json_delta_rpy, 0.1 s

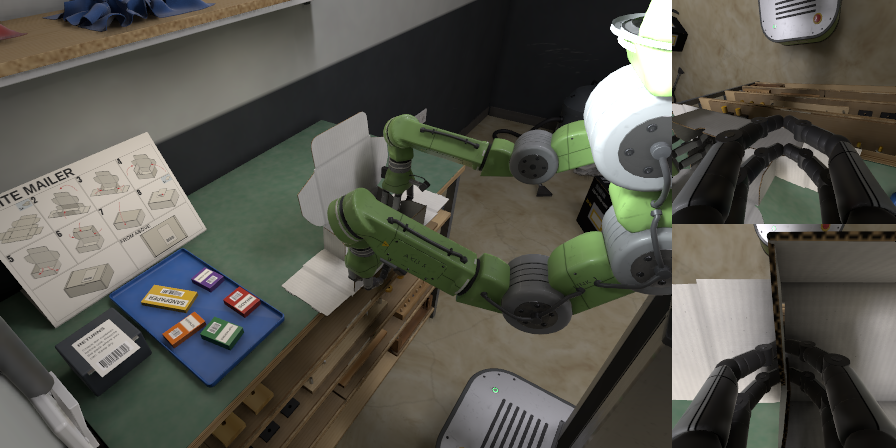R 542 -96 17, 0 0 -100, 2 100 0, 0, tips 18 -6 146, 18 6 146, -18 7 145, -18 -5 145. L 424 202 87, 9 -39 -91, 7 92 -39, 0, tips 18 5 146, 18 -8 146, -18 -7 146, -18 7 146. Base. Camera 92 735 727, 49 -61 -62, -79 -61 -4

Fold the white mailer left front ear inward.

{"left": {"position": {"x": 9.5, "y": -1.4, "z": -13.4}, "rotation": {"roll": 0.2, "pitch": 0.4, "yaw": 0.0}}}
